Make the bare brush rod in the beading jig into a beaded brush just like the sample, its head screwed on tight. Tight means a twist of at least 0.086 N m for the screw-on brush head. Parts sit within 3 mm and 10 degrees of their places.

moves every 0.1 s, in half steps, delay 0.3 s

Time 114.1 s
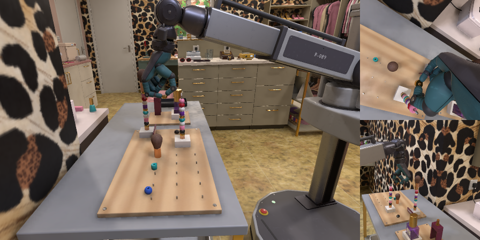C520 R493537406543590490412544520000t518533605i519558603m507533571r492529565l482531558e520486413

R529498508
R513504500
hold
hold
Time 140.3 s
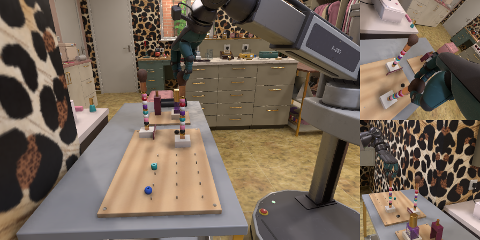C520 R503523407499600499465500594028t515527622i524569622m506570623r492529568l483531559e537480390

R499498502500446500500t500498500i500502500m500502500
R499500502500416500500t500497500i500503500m500504500
R499500502500396500500m500502500
R499500502500388500500t500497500r500501503l500500502
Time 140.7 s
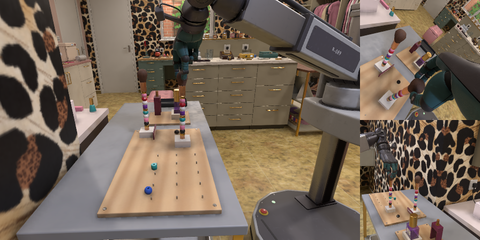C520 R503522407500600500469500595031t515525622i524571623m506571623r492529570l483531560e539480391

R499500502498384501500
R499500502498384501500r499501503l499501507
R499500502499386502500r499501505l499501507
R499500502499386502500r499501503l499500503
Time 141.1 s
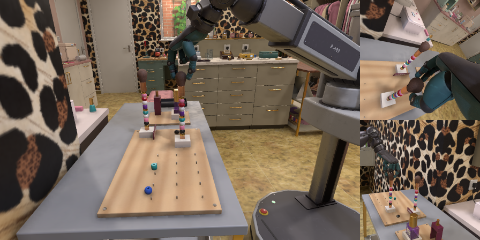C520 R503522407501600500413501550037t515522622i524573623m506574623r492530572l483530561e551481406

R499500502498384501500r500501503l500501502
R497498503496386501500l500501502
R497498503496394499500t500501500l500501504
R496498501498426499500t500504500i499497500m500496500l500501503
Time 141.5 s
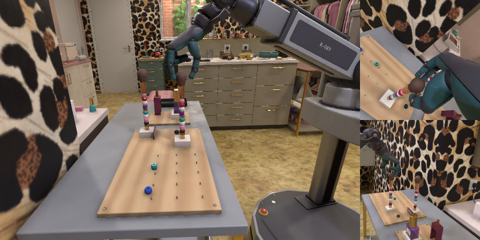C520 R503523407501600501405501470038t515521622i524574623m506574623r491531576l482531567e550481424

R496500501498464499500t500505500
Rt500504500i500497500m500495500
R500500500500504500500t500504500i500497500m500496500
R500500500500538500500t500499500i500497500m501500500
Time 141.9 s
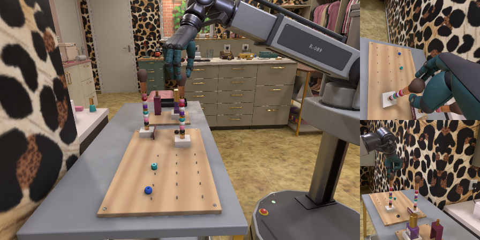C520 R503522407500600501441500419034t515523622i524572623m506572623r491532578l482532570e539481432

R498502501500578500500t500501499i500501500m500499499
R498502501500604500500t501509498i500498500m500495499r500499498l501500499
R500500500500612500500t502517495i499494499m499491497r500499496l501499496
R500498500501614502500t502519494i499491498m500490497
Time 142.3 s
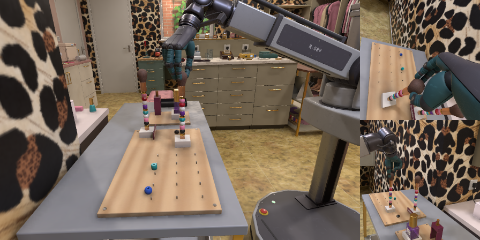C520 R503522407500600500429500430031t515524622i524569623m506570623r491532578l482532570e545481429

R498498501501616502500i499491498r500499496l502499496
R498498499501618502500i499490498m500490497r500499496l502500496
R498496499502618501500r500499496l501500496
R498496499502616501500r500499496l501499496
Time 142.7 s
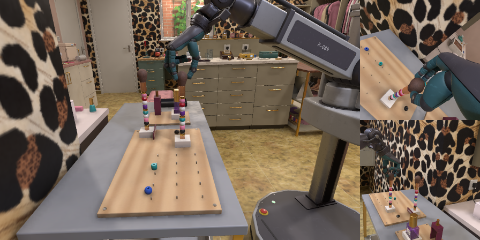C520 R503523407501600499400501502026t515528621i524569623m506568623r492531575l483531566e553482413

R496498501502616499500t502515495i499492498m499491497l501500497
R496498501502606499500t501506499i499497500m500496499r500500499l501500500
R498498501502590499500t500499500i500501500m500501500r500501502l500500502
R498498501502556499500
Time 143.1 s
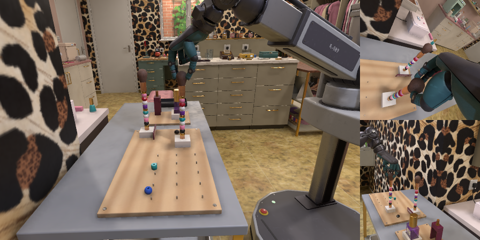C520 R503523407499600499434501575026t515528621i524569623m506568623r492530571l484531561e544481396

R498498501501518498500i500501500m500501500
R499500502501478498500t500500499i500501500m500501500l500501501
R499500502501446498500t500498500i500502500m500502500
R499500502500418500500t500497500i500503500m500503500
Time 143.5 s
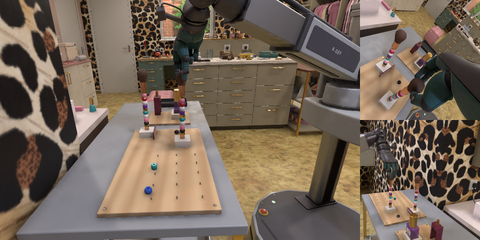C520 R503522407499600500480500598030t515525622i524570623m506570623r492530572l484531562e534480389

R499500502500396500500i500502500
R501500502500386500500t500498500m500502500r500500502l499500502
R499498502499388502500r500501503
R499498502499422502500l499500502
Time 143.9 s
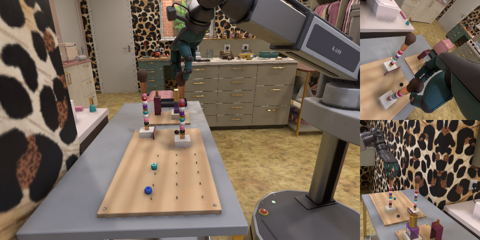C520 R503523407501600500440500580035t515523621i524573623m506572623r492531573l484531563e546481397

R499498502499466502500t500499501r500500503l500501506
R498500501l500501506
hold
R499500502500498500500
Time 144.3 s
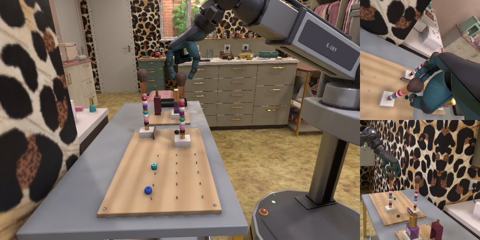C520 R503522407500600501404500528037t515522621i524574623m506574623r492531576l482531565e553481409

R499502502500462500500
R498502501499418498500
R499500502499392498500
R497498503498386501500
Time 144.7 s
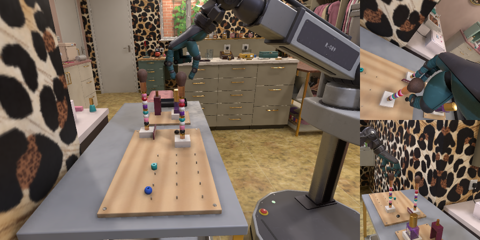C520 R503522407500600500403500524038t515521622i524574623m506574623r492531578l482532570e553482411

R497500503498388501500
R496500501498394501500t500502500m500498500
R498500501498424499500t500505500i499496500m500495500
R498500501498464499500t500506500m500494500
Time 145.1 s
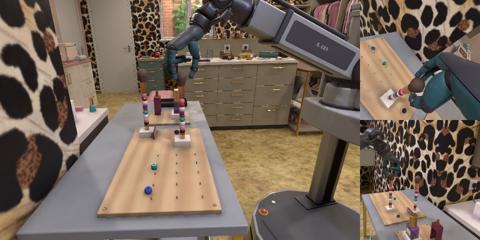C520 R503523407500600501413501451038t515521622i524574623m506574623r492531578l482532570e547481428

Ri500496500
R498500501499504498500t500503499i500499500m500498499
R498500501499538498500t501510497i500496499m500495498r500500497l500500499
R498500501500578500500t502517494i499493499m500492497r500499496l501499496
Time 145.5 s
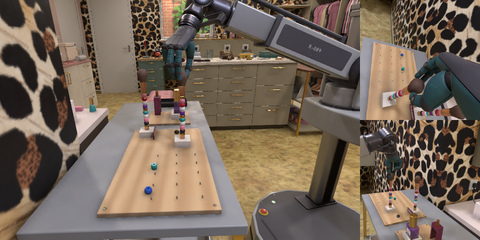C520 R503522407500600500442500418030t515525623i523570623m506569623r492531578l482532570e539481433

R500500500501604502500t502519493i499491498m500490496r500499496
R500500500501612502500t502519493i499490498m500489496r500499496l502499496
R499498498501614502500t502518494r500499496l501500496
R498498499501614502500r500499496l501500496
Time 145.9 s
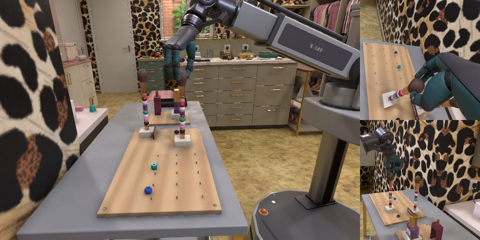C520 R503523407501600500417501445027t515527622i524569623m506569623r492530575l483531567e548481426

R498498501501616502500r500499496l501500496
R498498501502618501500r500499496l501500496
R498498499502616499500r500499496
R498498499502616499500t501516495i498492499m499491497l500500498
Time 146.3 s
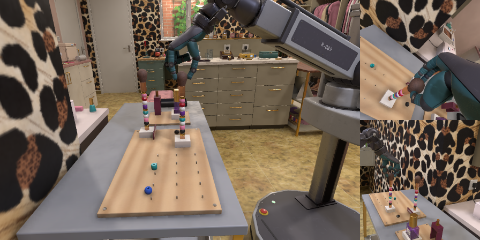C520 R503523407500600499403501522026t515527622i524569623m507568622r492529571l483531562e552481409

R498498501502606499500t501507498i499497499m500496499r500501500l500500501
R498498501502590499500t500499500i501500500m501500500r500501502l500500502
R496498501502554499500i501500500m500501500
R496498501501518498500i500501500r500500501
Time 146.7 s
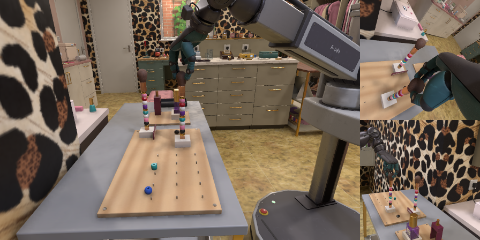C520 R503523407499600499450501587027t515527622i524569623m506568623r492528567l484531558e540480392

R499498502501478498500t501500500m500501500
R501500502502446499500t500498500i499502500m500502500
R501500502500416500500t500497500i500504500m500503500
R499500502500396500500i500503500
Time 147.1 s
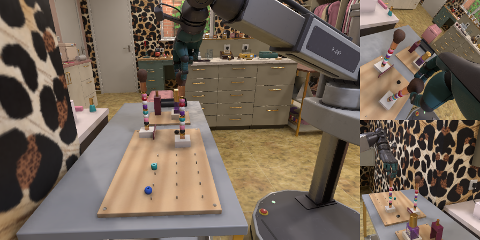C520 R503523407500600500478500598030t515525622i525570623m507570623r492529570l484531560e536480390

R499500502500386500500t500498500r499501503l500500502
R499500502498386501500m500501500l499501505
R499500502498384501500t500499500r500500504l499500505
R499500502499384502500t500499500r500501503l499500503
